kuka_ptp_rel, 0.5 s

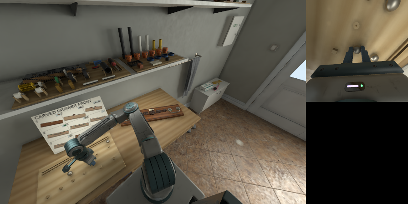R joints 23 93 83 117 -96 85 -21, 435 236 24, 0 0 -100, 90 43 0, 23. Torso joints 595. Base. Camera -14 94 773, 55 -50 -67, -67 -74 0

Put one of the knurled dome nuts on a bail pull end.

PTP_REL {A1 0.85, A2 -3.22, A3 4.91, A4 0.86, A5 5.04, A6 2.84, A7 -1.88}
GRIP(10.5)
SET_torso({t1 -1.4})
